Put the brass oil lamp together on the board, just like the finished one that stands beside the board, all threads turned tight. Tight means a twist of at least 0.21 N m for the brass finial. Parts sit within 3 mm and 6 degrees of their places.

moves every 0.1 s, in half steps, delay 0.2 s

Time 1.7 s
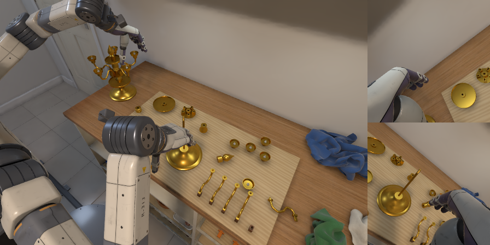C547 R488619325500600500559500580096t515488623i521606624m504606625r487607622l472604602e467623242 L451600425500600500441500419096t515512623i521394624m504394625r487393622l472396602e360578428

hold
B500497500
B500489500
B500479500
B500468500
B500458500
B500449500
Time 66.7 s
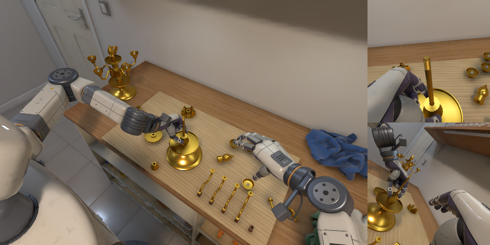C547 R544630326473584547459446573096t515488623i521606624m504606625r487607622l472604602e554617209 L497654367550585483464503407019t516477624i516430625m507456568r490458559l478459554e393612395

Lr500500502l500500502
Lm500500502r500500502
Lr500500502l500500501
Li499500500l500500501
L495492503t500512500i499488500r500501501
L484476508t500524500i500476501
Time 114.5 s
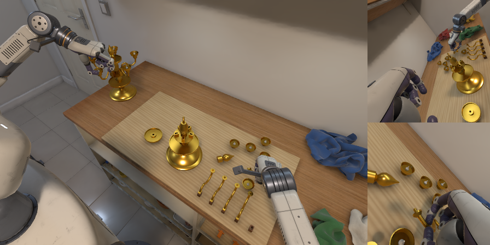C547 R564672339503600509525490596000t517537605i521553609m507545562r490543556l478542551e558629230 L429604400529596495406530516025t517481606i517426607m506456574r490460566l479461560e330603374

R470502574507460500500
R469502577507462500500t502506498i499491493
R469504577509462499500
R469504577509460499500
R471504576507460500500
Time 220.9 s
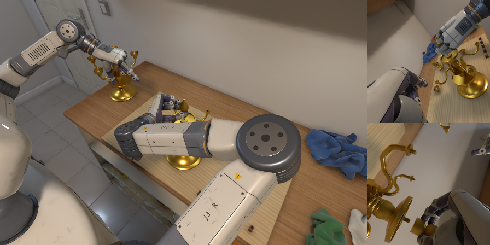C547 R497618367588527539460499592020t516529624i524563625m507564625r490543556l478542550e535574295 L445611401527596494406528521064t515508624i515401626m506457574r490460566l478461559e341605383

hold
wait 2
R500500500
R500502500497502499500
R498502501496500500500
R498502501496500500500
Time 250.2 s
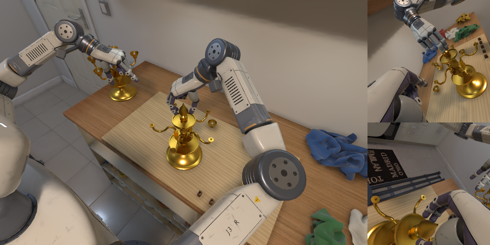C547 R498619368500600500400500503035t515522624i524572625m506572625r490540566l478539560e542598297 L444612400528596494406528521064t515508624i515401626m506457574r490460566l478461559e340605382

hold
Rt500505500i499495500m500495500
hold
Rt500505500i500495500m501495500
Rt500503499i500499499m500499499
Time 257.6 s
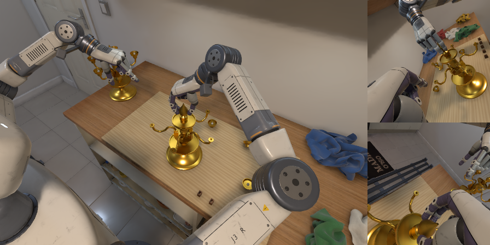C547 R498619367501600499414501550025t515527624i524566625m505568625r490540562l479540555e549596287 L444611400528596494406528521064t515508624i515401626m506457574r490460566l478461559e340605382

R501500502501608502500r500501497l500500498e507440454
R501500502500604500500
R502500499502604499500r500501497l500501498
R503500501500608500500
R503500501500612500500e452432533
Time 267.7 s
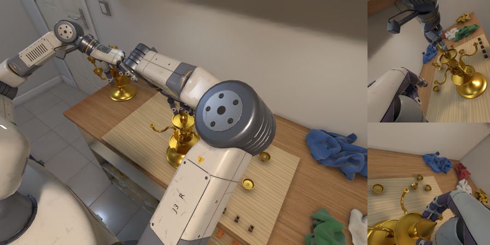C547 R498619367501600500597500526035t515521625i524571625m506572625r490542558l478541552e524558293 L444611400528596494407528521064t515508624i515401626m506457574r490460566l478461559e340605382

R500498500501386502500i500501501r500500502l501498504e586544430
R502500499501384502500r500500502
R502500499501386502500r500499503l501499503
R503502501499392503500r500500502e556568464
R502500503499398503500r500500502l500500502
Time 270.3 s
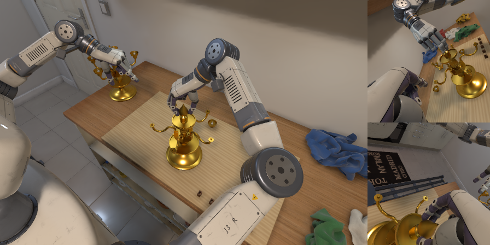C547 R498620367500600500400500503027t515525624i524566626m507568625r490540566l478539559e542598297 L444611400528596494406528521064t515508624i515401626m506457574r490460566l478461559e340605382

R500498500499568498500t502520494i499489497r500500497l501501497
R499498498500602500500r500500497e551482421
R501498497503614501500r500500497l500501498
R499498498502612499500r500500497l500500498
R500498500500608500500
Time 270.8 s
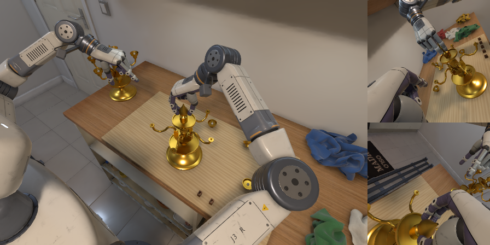C547 R498620367501600499419501559024t514527624i525566625m506568625r490540561l479540555e550595284 L444611400528596494406528521064t515508624i515401626m506457574r490460566l478461559e340605382

R500498500501606502500m500491497r500501497l500501498e499436463
R500498500502606499500
R500498500502606499500
R500498500500610500500r500501499l500501499
R502500499500614500500e445432545
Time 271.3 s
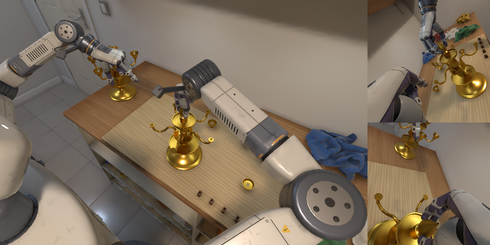C547 R498620367500600500491500600024t514527624i525566625m506568625r490541557l478541552e549580277 L444611400528596494406528521064t515508624i515401626m506457574r490460566l478461559e340605382

R502500499499616498500
R502498499499618498500t503519495i497488497r499501499e422446568
R502498499500618500500
R502500499500616500500e417472571
R502500499497614499500e406466561
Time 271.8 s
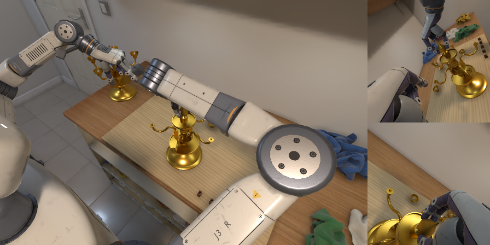C547 R498620367500600500579500562025t515527624i524566626m506567625r490542556l478542551e533566292 L443612400528596494406528521064t515508624i515401626m506457574r490460566l478461559e340605382

R501500497497614499500t502517495i498490497m500493498e397458550
R501498497499616498500t501516495m501494498
R501498497500606500500t501515496i498491497m501495498
R501500497500566500500m500495498
Rt501515496
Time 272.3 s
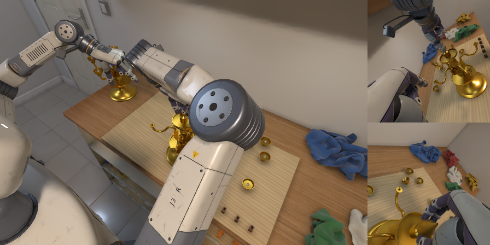C547 R498620368500600500594500465025t516527624i524566626m506567625r490543556l478542551e512562306 L443611400528596494406528521064t515508624i515401626m506457574r490460566l478461559e340605382

R500498496t502517496m500494498
R500498496500500500500t502518495m500493498
Rt502519494i498490497
R499500498
Rt501518495
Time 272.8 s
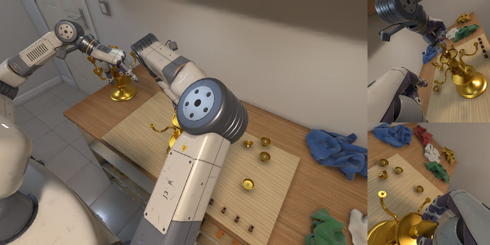C547 R498620368500600500585500447025t515526624i524566625m506566625r490543556l478542551e511563307 L444612400528596494406528521064t515508624i515401626m506457574r490460566l478461559e340605382

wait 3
R501498497t500510498i499494499m500496499
R501498497500496500500t500501500i500499500m500499500
Rt500498500i500502500m500502500
R501500497500490500500t500497500i500504500m500504500
R499500498500454500500t500497500i500504500m500505500e516480476
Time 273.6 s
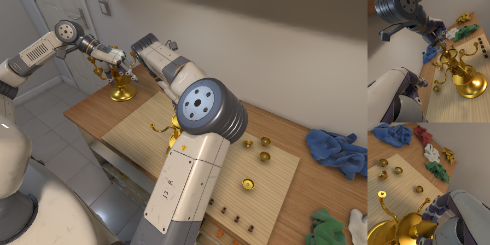C547 R498620367500600500586500449029t516524625i524568626m506568625r490543556l478542551e511563307 L444611400528596494406528521064t515508624i515401626m506457574r490460566l478461559e340605382

R500500500500414500500e521454450
R502498499500392500500i500502500r500499502l500499501
R501498497500386500500r501497503l500500503
R500500500501384502500r500499506l500499503
R501500502501384502500t499500500r500499504l501498506
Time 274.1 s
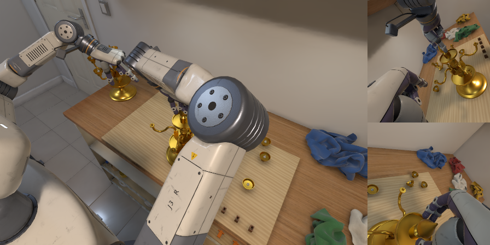C547 R498620367501600499599500516035t516521625i524572626m506572625r490541558l478541552e519557296 L443611400528596494407528521064t515508624i515401626m506457574r490460566l478461559e340605382

R500500500501386502500e588532429
R499500498501388502500r500500502
R499500498501388502500r500500502l500500502e580556438
R503500501501390502500r500500502
R503500501501394502500r500500502
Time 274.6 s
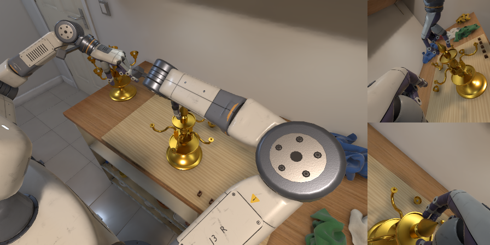C547 R498620367501600499530500595036t515521625i524572626m506572625r490540564l478539559e541566279 L444611400528596494406528521064t515508624i515401626m506457574r490460566l478461559e340605382

R504502502501398502500r500500502
R499500503501398502500e535588507
R499500503498396501500e523614535
R503502501498394501500
R503504501498390501500
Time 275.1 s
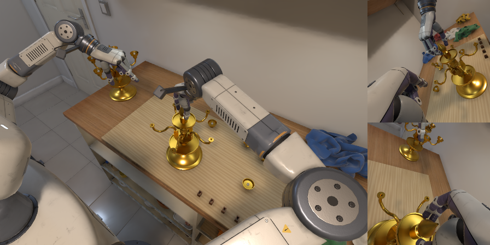C547 R498619367501600500450501587036t515521625i524572626m506572625r490540566l478539559e552587278 L444611400528596494406528521064t515508624i515401626m506457574r490460566l478461559e340605382

R501500502501386502500
R498500501498384501500
R497502499498404501500e452504568
R496500500498446501500
R500500500
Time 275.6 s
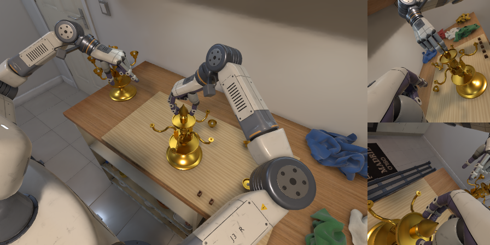C547 R498620367500600500401500510036t515521625i524572626m506572625r490540566l478539559e544598295 L444611400527596494406528521064t515508624i515401626m506457574r490460566l478461559e340605382

hold
hold
Rt500506500i500494500m500495500
hold
Rt500506500i500494500m500495500
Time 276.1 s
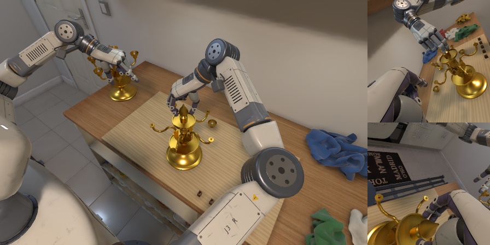C547 R498620367500600500400500503033t515523625i524570626m506571625r490540566l478539559e542598297 L444611400528596494406528521064t515508624i515401626m506457574r490460566l478461559e340605382

Rt500504499i500498499m500499499
Rt501512497i499495498m500496498r500501498l501500498
Rt502518494i499492497m500492496r500500497
R500498500500504500500t502519494i499491498m500491497r500500497l501500497
R500498500502540499500t502519494i498490497m500490497r500500497
R499498498502584499500r500500497l501500498e546490433
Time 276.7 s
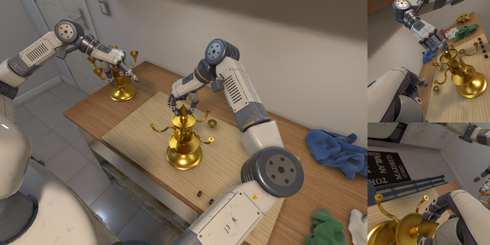C547 R498620367500600499400500504025t515527624i524566625m506568625r490540563l479539557e542598297 L444611400528596494406528521064t515508624i515401626m506457574r490460566l478461559e340605382

R499498498502608499500r500500497l500500498
R500498500500614500500r500500497l500500498e537460422
R501498502501612502500i499491498l500500498e521442434
R501498502503606501500r500501497l500501498e506428448
R503498501503586501500 L500500500
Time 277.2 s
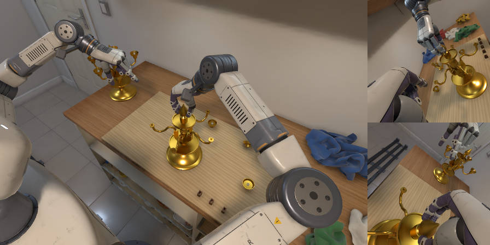C547 R498620367500600499438501578024t513527624i524565625m507568625r490540559l479540554e552590280 L444611400528596494406528521064t515508624i515401626m506457574r490460566l478461559e340605382

R503498501500560500500t506519494l500501498
R501500502500486500500
Rt509519495m499489496r499501499l500501499
hold
hold
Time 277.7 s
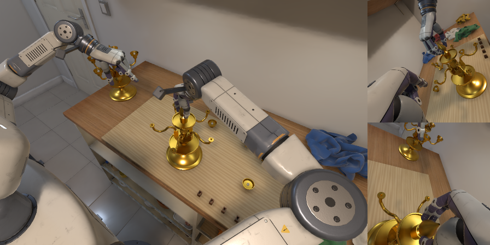C547 R498620367500600500460500591024t514527624i525565625m507567625r490541556l478541551e552585276 L444611400528596494406528521064t515508624i515401626m506457574r490460566l478461559e340605382

Rr500502499
Rt503513496i498493498m499493497r500501500
Rt501504499i500498499m500498499
Rt500499500i500501500m500501500r500499500
R500500500499498498500t501497500i500504500m501503500r500499500
R500500500500494500500t501496500i500505500m500505500
R500500500500480500500m500504500
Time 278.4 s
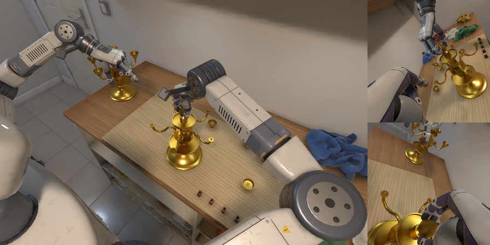C547 R498620367500600500459500591027t514525624i525567625m506569625r490542556l478542551e552585277 L444611400528596494406528521064t515508624i515401626m506457574r490460566l478461559e340605382

R502500499500468500500i500503500m500502500r500499502l500499501
R500500500500476500500t500499500i499502500r500499506l501497503
Rl501498505
R499500498500498500500
R499500498r500500502l500500502
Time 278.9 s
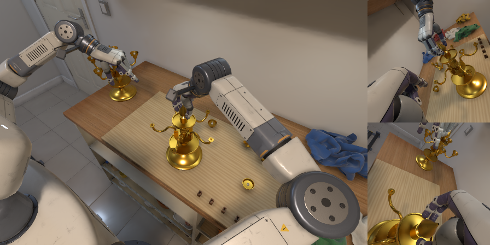C547 R498620367500600500445500583036t515522624i524572625m507573625r490540561l479539554e552588278 L444612400528596494406528521064t515508624i515401626m506457574r490460566l478461559e340605382

Rr500500502l500500502
Ri500499500m500499500r500500504l500500504
Rt500504500i500495500m500495500
hold
Rt500504500i500495500m500495500
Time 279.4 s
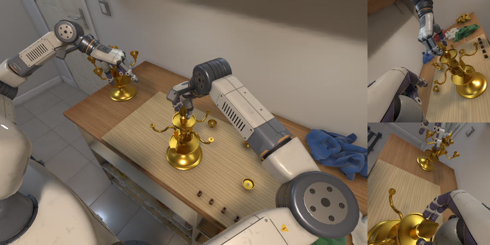C547 R498620367500600500444500583035t515522624i524572625m507572625r490540565l478539559e552589278 L444611400528596494406528521064t515508624i515401626m506457574r490460566l478461559e340605382

Rt500503500i500495500m500499500
Rt500498500i500495500
Rt501507498i499497499m500495498r500500499l501500499
Rt502521494i498491497m499488496r500500497l501500497
Rt503526492i498488496m499487495
Rt502524492r500500497l501500497
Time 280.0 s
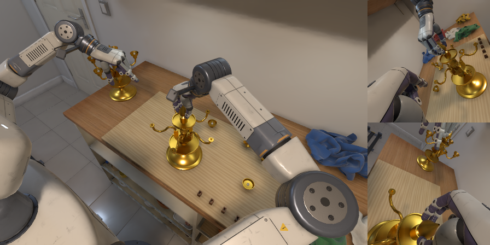C547 R498620367500600500444500583025t515526624i524565625m506567625r490541565l479539559e552589278 L444611400528596494406528521064t515508624i515401626m506457574r490460566l478461559e340605382

Rt502524492i498487496m500487495r500500497
Rt502524492m500486495r500500497l501500498
Rt502525492r500500497l500500498
Rt502526491l500500498
Rr500501497l500500498
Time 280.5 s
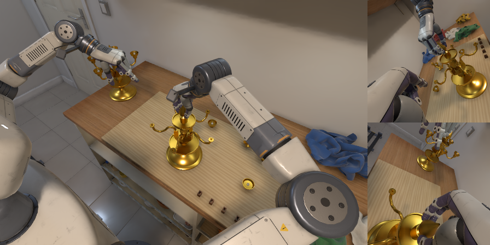C547 R498620367500600500444500583024t515527624i524565625m507567625r490540560l479539554e552589278 L444611400528596494406528521064t515508624i515401626m506457574r490460566l478461559e340605382

Rl500501498
R500498500500506500500r500501498
R500498500500514500500
R500498500500520500500r499501499l500501499
R503498501500522500500e498480492
R503498501500522500500t504530489i498485495m499483493r500501499l500501499
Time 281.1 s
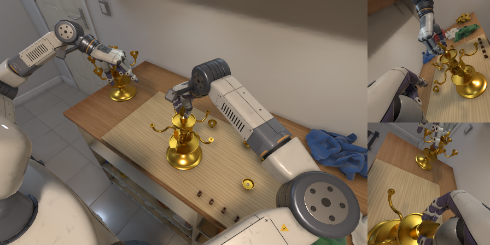C547 R498620367500600500449500586024t514527624i524565625m507567625r490541557l479540552e552587277 L444611400528596494406528521064t515508624i515401626m506457574r490460566l478461559e340605382

R503498501500522500500t506533486i498484494m498481492r500501499
R503498501500522500500
R503498501500522500500
R503498501500522500500t509533487
R503498501502522499500
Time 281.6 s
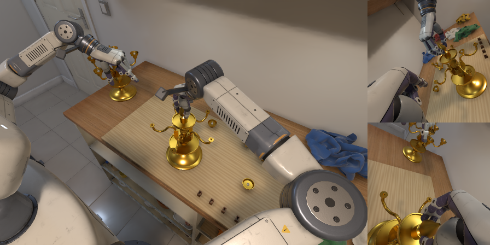C547 R497620367500600500466500594022t511529623i525563625m505567625r490543556l478541551e551584276 L444611400528596494406528521064t515508624i515401626m506457574r490460566l478461559e340605382

R503498501502520499500
R504498502499514498500
R504498502499510498500t512533486m500481491
R504498502500510500500
R504498500500510500500
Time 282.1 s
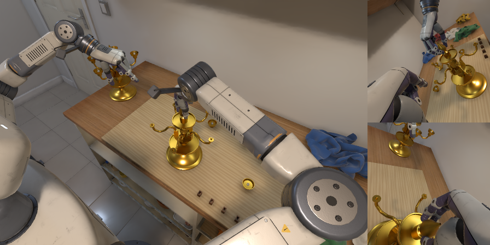C547 R497620367500600500480500598021t510529623i525563625m505567625r490543556l478541551e550581276 L444611400528596494406528521064t515508624i515401626m506457574r490460566l478461559e340605382

R504498500500508500500
R503498501500508500500t513533486i496485494
R503498501500510500500e495486499
R503498501500510500500
R503498501501508497500
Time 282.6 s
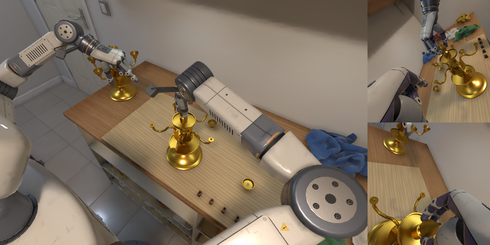C547 R497621367500600500486500599021t510529623i525563625m505567625r490543556l478541551e550580276 L444611400528596494406528521064t515508624i515401626m506457574r490460566l478461559e340605382

R503498501499508498500t514533486i496484494
R503498501500510500500
R504498500500510500500
R504498500502510499500
R503498501500510500500
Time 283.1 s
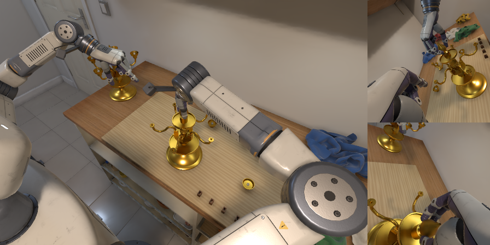C547 R497621367500600500493500600022t511529623i525563625m505567625r490543556l478541551e549578276 L444611400528596494406528521064t515508624i515401626m506457574r490460566l478461559e340605382

R503496501500510500500
R502500499500498500500t514533485m500481491
hold
hold
hold
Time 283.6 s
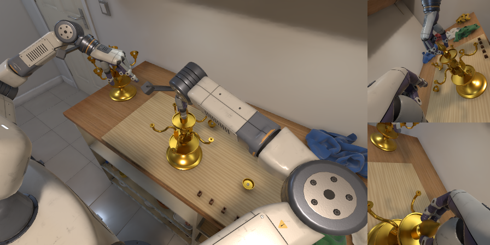C547 R497621367500600500495500600021t513529623i525563625m506567625r490543556l478541551e549578276 L444611400528596494406528521064t515508624i515401626m506457574r490460566l478461559e340605382

hold
Rt509521493i497490496m500488495
Rt502504499i499498499m500498499
Rt500498500i500502500m500502500
Rt500496500i500503500m500503500
Rt501493500i500507500m500506500r500499501l500499501
Rt501493501i499508501m500506500r500497503l501498503
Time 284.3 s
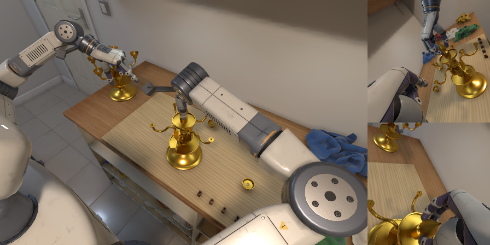C547 R498621367500600500495500600026t513526624i525566625m506569625r490543556l478541551e549578276 L444611400528596494406528521064t515508624i515401626m506457574r490460566l478461559e340605382

Rt501496501m500502500r500498506l501498505
Ri499502500m500499500
Rt501501500r500500503
Rr500500502l500500502
Rr500500502
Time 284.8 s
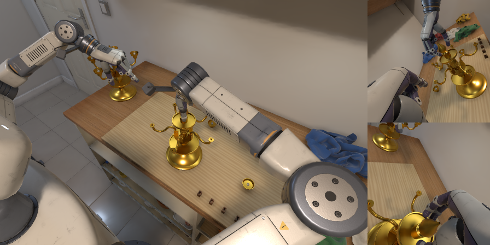C547 R498621367500600500495500600039t514520624i524573625m506573625r490540562l479539556e549578276 L444611400528596494406528521064t515508624i515401626m506457574r490460566l478461559e340605382

Rr500500502l500500502
Rr500500502
R500498500r500500502l500500502 Lt500497500i500500499
R500482500 L515510502496496500500t500488500i500509500
R500458500500498500500 L535526507489492502500t500488500
R509432492503494501500 L559544513483486503500t500490500i500506499
R522420482504490500500l501500500 L577556519478480502500t500496500i500505499
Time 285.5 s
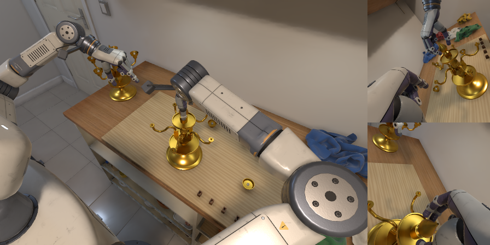C547 R498617367500600500495500600038t515521624i524573625m506573625r490540566l478539560e549577276 L447614400527596492406528518049t515497625i515409626m506457574r490460566l478461559e342606383

R545426462510486501500e521496441 L587564520475476501500t500497500i500502500
R563444441513480502500e535516414 L590568518473476502500t500498500i500503500
R578476428514476503500e543542400 L592566517474476504500t500496500i500503500m500500499
R585504424513476506500e541560394 L593566519474476504500t500499500i500501500m500499500
R586522425513478506500 L592568522473476502500t500496500i500503500m500500499
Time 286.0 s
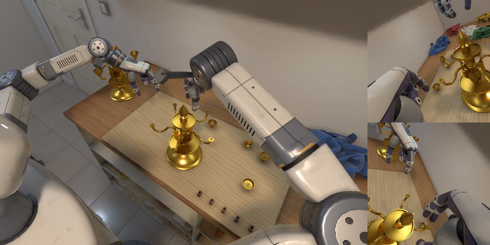C547 R509601356499600509481491598038t515521624i524573625m506573625r490540566l479539560e555579260 L468629404528593476404527494041t515492625i515415626m506457574r490460566l478461559e357610390

R584526426512478504500 L591570523473476502500t500501500i500499500m500500501
R581526426512478504500 L589568521473476502500i500499500e576520515
R581526426512478504500 L588566519474476504500
R582524427512478504500 L590568518474474504500
R578524432509480504500 L591570520473474502500
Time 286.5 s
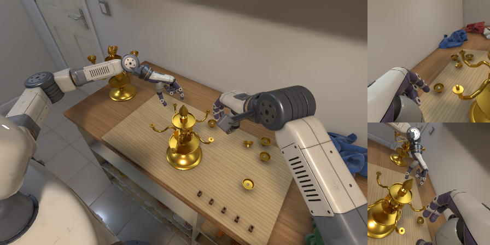C547 R530607338492598519463479590038t515521624i524573625m506573625r490540566l479539560e560596233 L491646409532586460407520468041t515491625i515415626m506456575r490460566l478461559e376616395

R563520446508484505500 L591570523473476502500
R543514463505488501500 L588568522473476502500
R521506480503492501500 L586566519476476503500
L581562519478476502500
R502500499500500500500 L565550515482482501500
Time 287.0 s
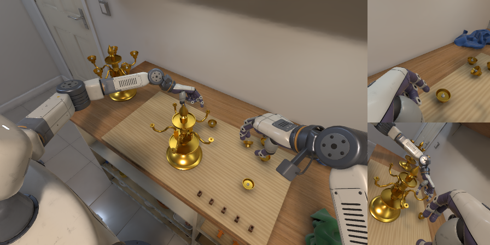C547 R544611325486596525452472583038t515521624i524573625m506573625r490540566l479539560e558603220 L515663414539576448416507446041t515492625i515414626m506456575r490460566l478461559e400625393

R501500502 L547536512487486501500
L525518506494492501500
hold
hold
hold
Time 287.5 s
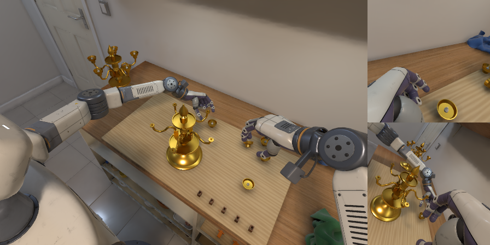C547 R545611325486596525452472583038t515521624i524573625m506573625r490540566l479539560e558603220 L525671416544571445422500438041t515492625i515414626m506456575r490460566l478461559e413630389

hold
L509508488t500496500i500504500e505494501
L518518475
L523524468499500498500i500504500
L522528471t500497500i500504500
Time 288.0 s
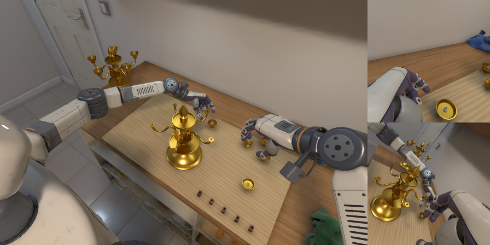C547 R544611325486596525452472583038t515521624i524573625m506573625r490540566l479539560e558603220 L527673413544571445422500438036t515488625i515418626m506456575r490460566l478461559e414629389

L518526475t500497500i500505500
L513522483t500497500i500505500
L507514489t500496500i500506500
Lt500496500i500506500
L500500500t500496500i500506500
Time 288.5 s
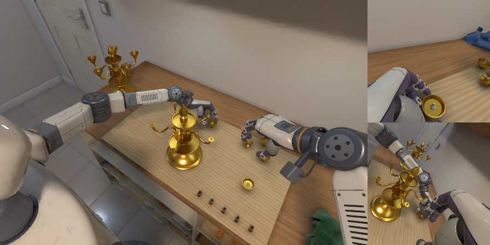C547 R545611325486596525452472583038t515521624i524573625m506573625r490540566l479539560e558603220 L531679408544570444422500438029t515484625i515425626m506456575r490460566l478461559e416632387

Lt500496500i500500499
Lt500498499i500504499
Lt500494499i500509499m500500498r500500499l501499499
Lt501489498i501514497m500500497r500500497l501499497
Lt501487498i502514497m500500497
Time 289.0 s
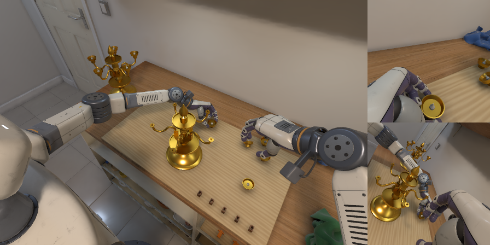C547 R544611325486596525452472583038t515521624i524573625m506573625r490540566l479539560e558603220 L531679408544570445422500438024t515482624i515428625m506456574r490460566l479461559e416633387

Lt501485498i502514497m500500497r500500497l501500497
Lm500500497r500500497
Li501513497m500500497l500500498
Lm500500497r500500497l500500498
hold
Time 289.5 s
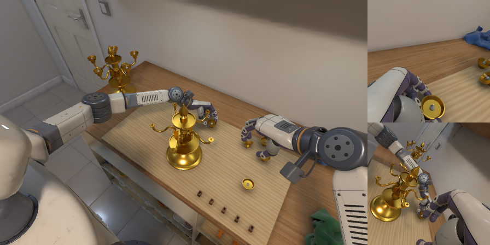C547 R545611325486596525452472583038t515521624i524573625m506573625r490540566l479539560e558603220 L531679408544570445422500438023t515481625i515429625m506456569r490460561l479460555e416633387

Lm500500497r500499497l500499498
L500496500
L500476500m500500497r500499498l500499498
L498450497
L495420487499500503500
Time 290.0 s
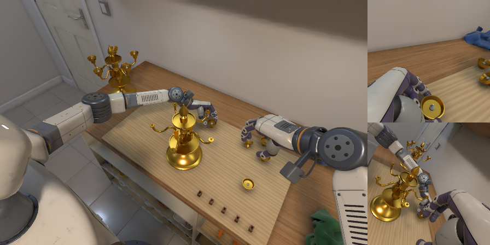C547 R545611325486596525452472583038t515521624i524573625m506573625r490540566l479539560e558603220 L531677408544570445422500438023t515481625i515429625m506456565r490459557l478459552e416632387

L488402477m500499499r500499499l500499500e469428526
Re499496498 L487388470
L484388470498500501500
L486386469
L486388469497500502500
